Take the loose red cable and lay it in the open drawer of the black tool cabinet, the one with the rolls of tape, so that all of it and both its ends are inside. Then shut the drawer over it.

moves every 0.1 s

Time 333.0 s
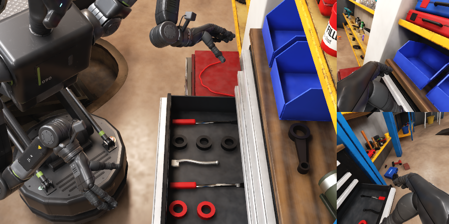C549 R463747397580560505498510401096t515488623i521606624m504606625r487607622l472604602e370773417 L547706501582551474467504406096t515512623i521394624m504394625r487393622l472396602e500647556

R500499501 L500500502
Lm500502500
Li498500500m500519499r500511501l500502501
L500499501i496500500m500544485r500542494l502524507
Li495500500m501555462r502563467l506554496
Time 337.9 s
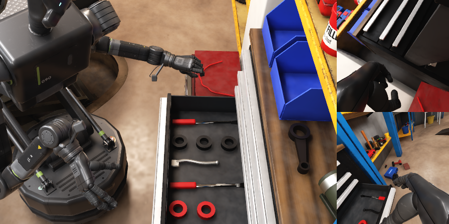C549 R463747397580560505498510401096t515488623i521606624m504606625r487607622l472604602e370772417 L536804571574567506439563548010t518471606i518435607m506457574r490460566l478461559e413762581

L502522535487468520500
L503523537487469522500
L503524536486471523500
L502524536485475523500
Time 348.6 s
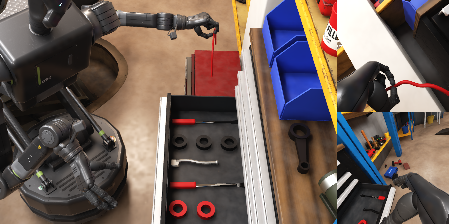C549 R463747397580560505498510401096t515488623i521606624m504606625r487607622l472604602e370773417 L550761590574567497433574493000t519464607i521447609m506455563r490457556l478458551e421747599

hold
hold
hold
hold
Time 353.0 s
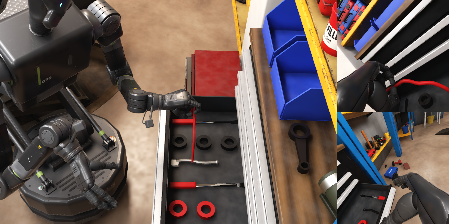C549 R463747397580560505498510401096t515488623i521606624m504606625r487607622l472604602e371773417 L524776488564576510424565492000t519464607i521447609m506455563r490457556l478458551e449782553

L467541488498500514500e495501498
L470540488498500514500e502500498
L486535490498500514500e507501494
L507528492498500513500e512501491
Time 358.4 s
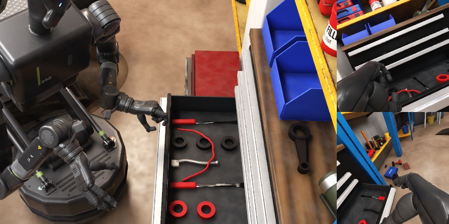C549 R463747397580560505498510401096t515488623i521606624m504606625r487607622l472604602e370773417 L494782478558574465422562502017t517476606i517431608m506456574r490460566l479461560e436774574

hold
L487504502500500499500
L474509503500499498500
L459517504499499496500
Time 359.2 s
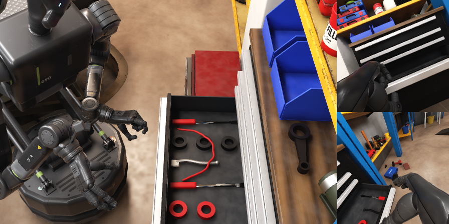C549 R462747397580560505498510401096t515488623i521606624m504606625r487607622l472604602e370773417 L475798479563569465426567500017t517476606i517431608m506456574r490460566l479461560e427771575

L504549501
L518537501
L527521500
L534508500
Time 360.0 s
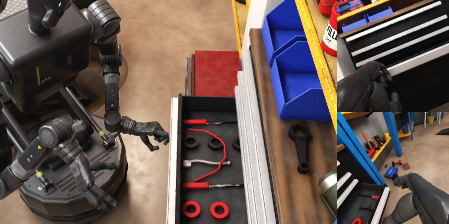C549 R463747397580560505498510401096t515488623i521606624m504606625r487607622l472604602e370773417 L499812478564568466427568499016t517476606i517433607m506456574r490460566l479461560e440775571

L560499499500498499500
L560499499499498499500i499496501
L558499499499497499500
L558499499500497498500e532503486
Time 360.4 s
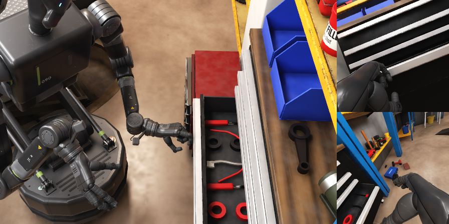C549 R463747397580560505498510401096t515488623i521606624m504606625r487607622l472604602e370773417 L521812477567567467428569496017t517476606i517431607m506456574r490460566l479461560e450777567

L559499499500497498500
L559499499i499496501
L558498499499498499500
L554498500499498499500
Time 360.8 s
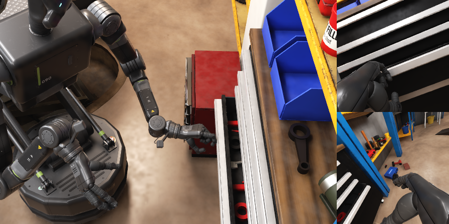C549 R463747397580560505498510401096t515488623i521606624m504606625r487607622l472604602e370773417 L543812477569565469430571494017t517476606i517431608m506456574r490460566l479461560e462777562

L549499500500498499500
L539500500
L529500500500499500500
L521499500
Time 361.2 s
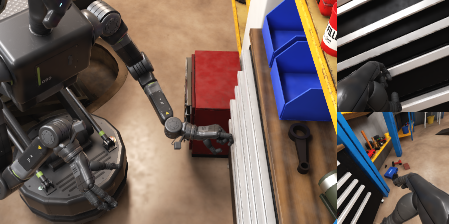C549 R463747397580560505498510401096t515488623i521606624m504606625r487607622l472604602e370773417 L558812476570565470431572493018t517476606i517429608m506456574r490460566l479461560e470776557

L518499500i500499500
L512499501
hold
hold
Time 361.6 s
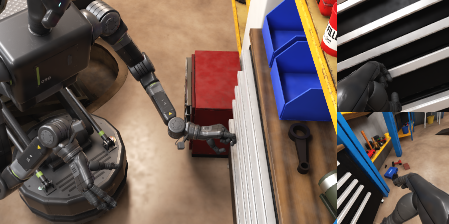C549 R462747397580560505498510401096t515488623i521606624m504606625r487607622l472604602e370773417 L560811476571564470432573492016t517476606i517433606m506456574r490460566l479461560e472776555

hold
Li499494503
L500501501
L490500501i499493503
L476496502t499505500i498487502e490501510
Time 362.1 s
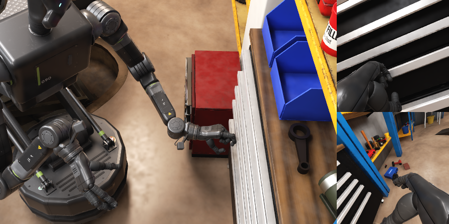C549 R463747397579560505498510401096t515488623i521606624m504606625r487607622l472604602e371773417 L559811476571564471432573492018t517476606i517429608m506456574r490460566l479461560e471776556

L462491503t498510503i497483503
L455485505t498512507i499490505
L454480507i500497504
L455477508
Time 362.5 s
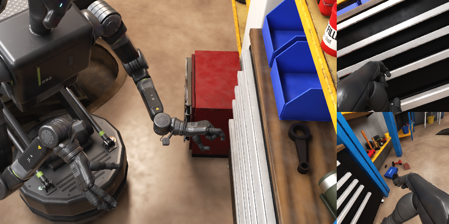C549 R462747397580560505498510401096t515488623i521606624m504606625r487607622l472604602e370773417 L544806478570565470431572493037t515488612i515415613m506456574r490460566l479461560e464777563

L457476509i500502501
L462478508e482497515
L470482507
L481489504
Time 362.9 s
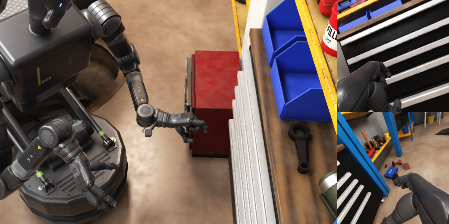C549 R462747397580560505498510401096t515488623i521606624m504606625r487607622l472604602e370773417 L529798481570565470431572493037t515489613i515417614m506456574r490460566l479461560e456775570

L491495502
hold
hold
hold
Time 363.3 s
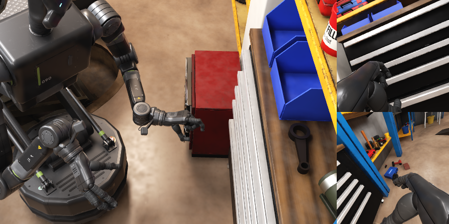C549 R463747397580560505498510401096t515488623i521606624m504606625r487607622l472604602e370773417 L527796481570565470431572492037t515489613i515417614m506456574r490460566l479461560e454775570

hold
hold
hold
hold
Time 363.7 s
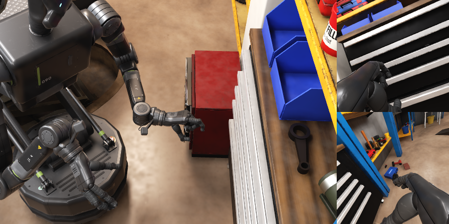C549 R463747397580560505498510401096t515488623i521606624m504606625r487607622l472604602e370773417 L527796481570565470431572492037t515489613i515417614m506456574r490460566l479461560e455775570

hold
hold
hold
hold
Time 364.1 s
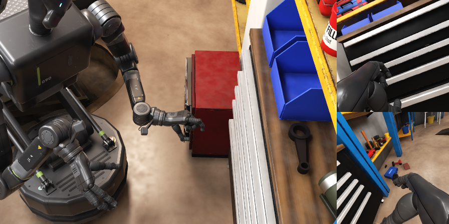C549 R463747397580560505498510401096t515488623i521606624m504606625r487607622l472604602e370773417 L527796481570565470431572492037t515489613i515417614m506456574r490460566l479461560e455775570

done
